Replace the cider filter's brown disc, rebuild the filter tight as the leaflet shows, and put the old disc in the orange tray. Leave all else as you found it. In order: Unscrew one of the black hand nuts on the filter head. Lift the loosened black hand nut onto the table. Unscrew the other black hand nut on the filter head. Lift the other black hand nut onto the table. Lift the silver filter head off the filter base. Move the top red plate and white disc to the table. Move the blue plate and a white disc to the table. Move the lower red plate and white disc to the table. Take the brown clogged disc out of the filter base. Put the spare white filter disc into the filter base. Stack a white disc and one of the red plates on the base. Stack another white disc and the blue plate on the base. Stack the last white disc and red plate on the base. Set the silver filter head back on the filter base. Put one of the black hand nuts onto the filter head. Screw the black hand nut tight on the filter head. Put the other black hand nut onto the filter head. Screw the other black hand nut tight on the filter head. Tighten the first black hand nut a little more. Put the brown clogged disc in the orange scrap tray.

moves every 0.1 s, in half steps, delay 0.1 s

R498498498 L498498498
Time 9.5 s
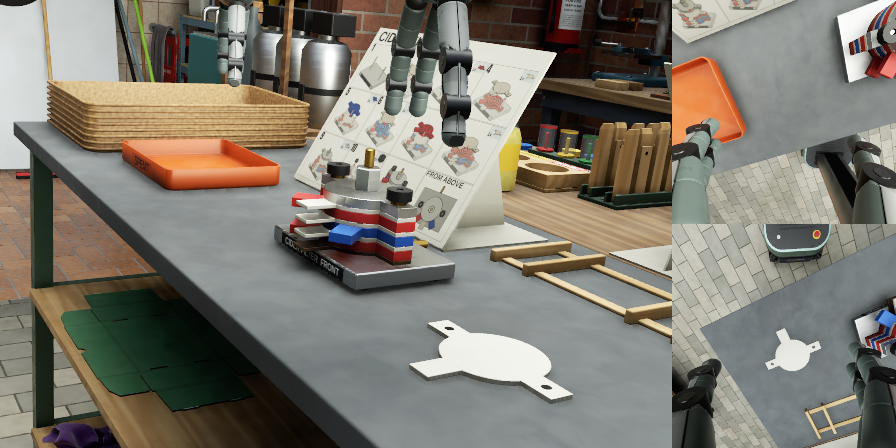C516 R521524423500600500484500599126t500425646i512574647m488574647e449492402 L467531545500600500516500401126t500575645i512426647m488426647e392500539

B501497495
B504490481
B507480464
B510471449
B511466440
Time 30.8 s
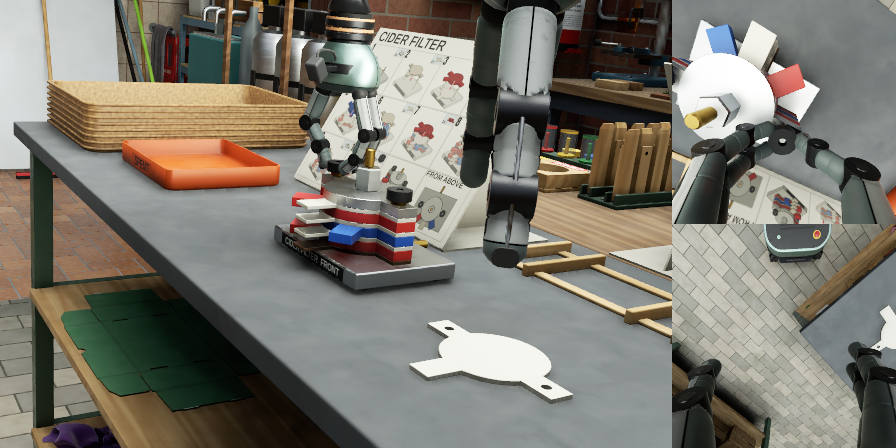C516 R522524352500600500515500599126t500425646i512574647m488574647e447492354 L505553513500600500407500537020t500519645i512482646m488482646e425493516

L496496498500388500500
L498496500502388500500
L498496500502386500500t500490496m500508497
L498496500500388500500i500507498m500507498
L496496500500388500500t500491497
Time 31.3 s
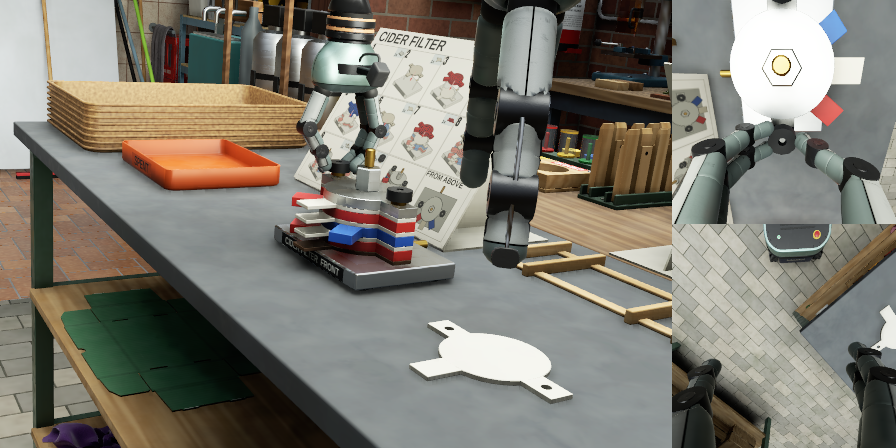C516 R522524352500600500515500599126t500425646i512574647m488574647e447492354 L505553513500600500423500436020t500519645i512482646m488482646e426493515

L496496500500386500500t500492497i500506498m500506498
L496496500500384500500
L496496500500388500500
L496496500500390500500
L496496500500384500500
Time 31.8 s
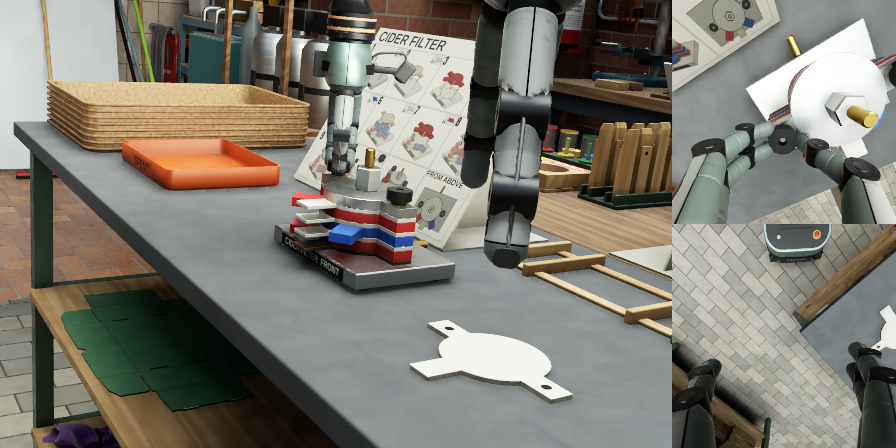C516 R522524352500600500515500599126t500425646i512574647m488574647e447492354 L506553513500600500517500402020t500520645i512482646m488482646e426493515

L496496500500384500500t500490496i500507498m500507498
L496496500500388500500i500506498m500506498
L496496500500406500500t500496498i500503499m500503499
L496496498500430500500t500501500i500499500m500499500
L496496498500474500500t500502500i500498500m500498500
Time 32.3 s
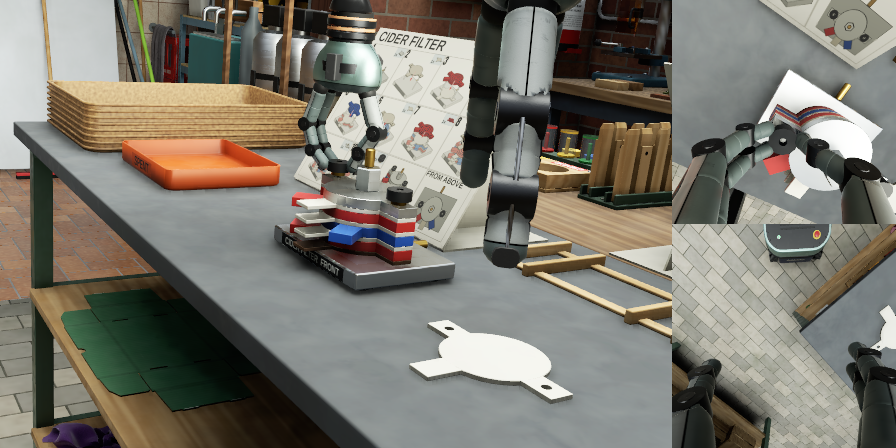C516 R522524352500600500515500599126t500425646i512574647m488574647e447492354 L506553513500600500591500459021t500521645i512482646m488482646e426493516

L496496498500522500500t500502500i500496500m500497500
L496498498500566500500t500503500i500496500m500496500
L496498498500596500500t500502500m500497500
L496498498500608500500
L498496498500614500500t500501500i500499500m500499500
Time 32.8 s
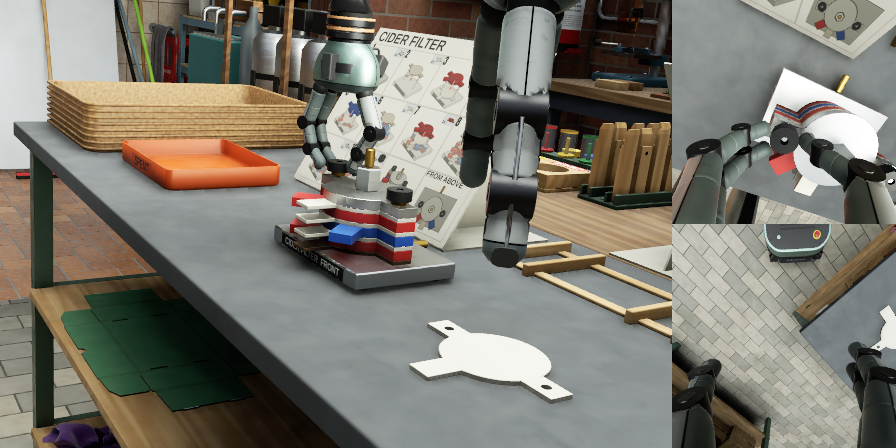C516 R522524352500600500515500599126t500425646i512574647m488574647e447492354 L506553513500600499564500423030t500524645i512477646m488478646e426493515

L498496498500614500500i500499500m500498500
L496498498500614500500
L496498498500612498500i500499500
L496496500500612498500m500499501
L496496500500612500500
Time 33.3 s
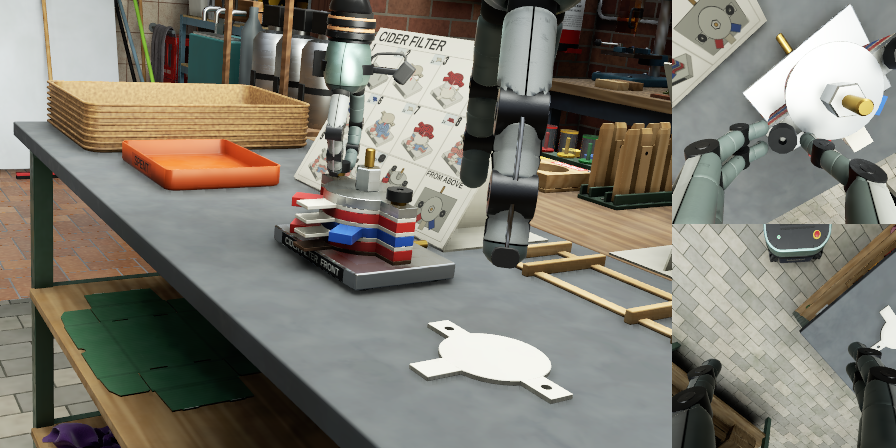C516 R522524352500600500515500599126t500425646i512574647m488574647e447492354 L505553513500600500463500407032t500525645i512476646m488476646e425493516

L496498500500612500500
L498498500500612500500
L498496500500612500500
L496496498500614500500
L496496498500612500500
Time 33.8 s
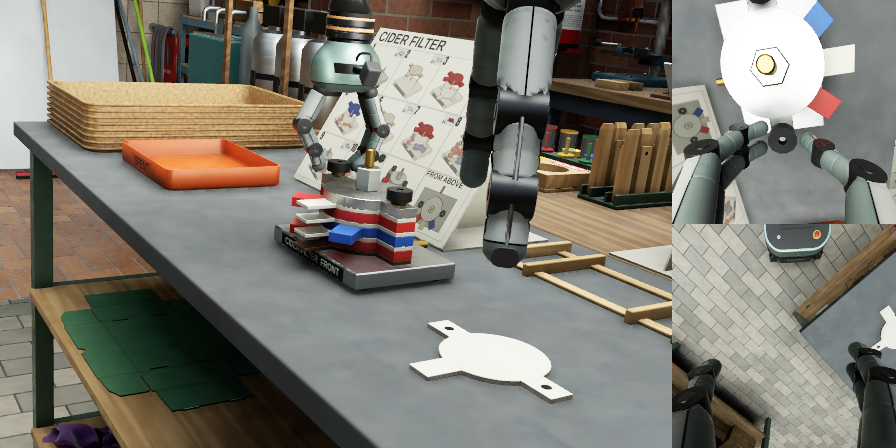C516 R522524352500600500515500599126t500425646i512574647m488574647e447492354 L505553513500600500401500487032t500525645i512476646m488475647e425493516

L498496500500614500500
L498498500500612500500
L498498500500612500500
L498498500500612500500
L498496498500612498500
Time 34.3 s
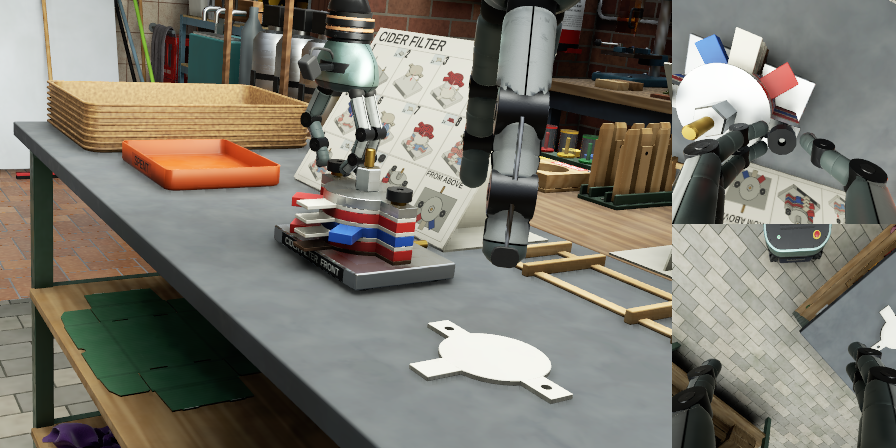C516 R522524352500600500515500599126t500425646i512574647m488574647e447492354 L505553514500600500441500581032t500525645i512476646m488475647e425493516

L498496498500612500500
L498496500500614500500
L500498498500614500500
L498498498500612500500
L498498498500614500500
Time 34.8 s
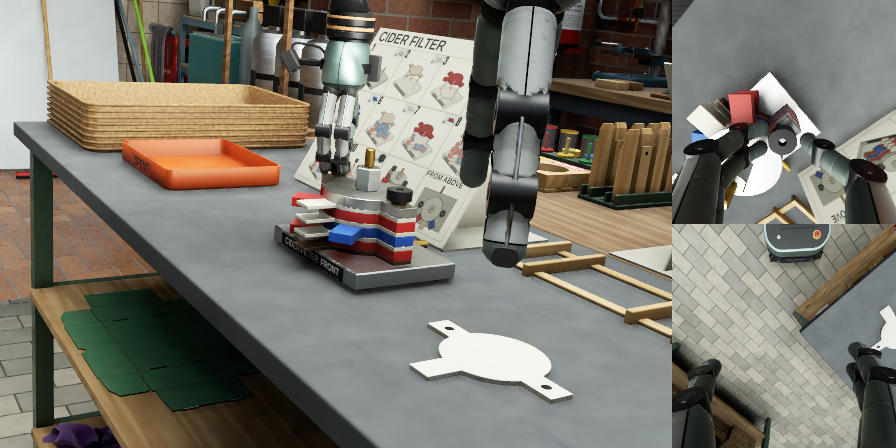C516 R522524352500600500515500599126t500425646i512574647m488574647e447492354 L506553513500600500542500591032t500525645i512476646m488475647e426493515

L498496498500614500500
L498496498500606500500t500495500i500504500m500505500
L496498498500598498500
L496498498500570498500i500504500m500505500
L496496498500532500500t500497499i500501500m500502499
